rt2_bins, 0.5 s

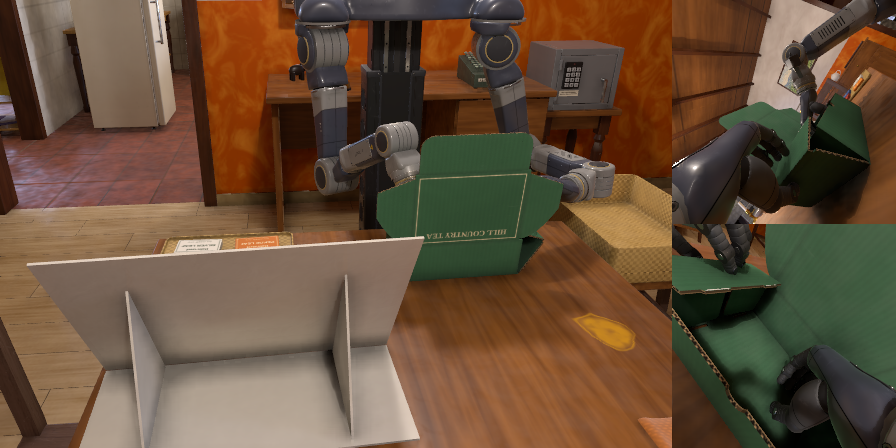R 483 -35 777, 0 0 -100, 93 36 0, 24, tips 15 27 124, 21 67 125, 4 66 125, -13 67 122, -28 69 109. L 479 147 838, 54 -61 -58, -4 66 -75, 39, tips 14 -21 124, 21 -74 125, 4 -75 125, -13 -71 122, -28 -74 110. Base. Camera 1436 -324 1304, -90 10 -43, 11 99 0

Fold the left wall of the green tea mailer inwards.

0 128 128 128 128 128 128 200 128 128 128 128 128 129 127 128 128 128 128 128 128 128 128 132 96 129 186 122 134 161 128 130 128 128 128 128 128 129 128 128 130 128 128 130 128 128 128 128
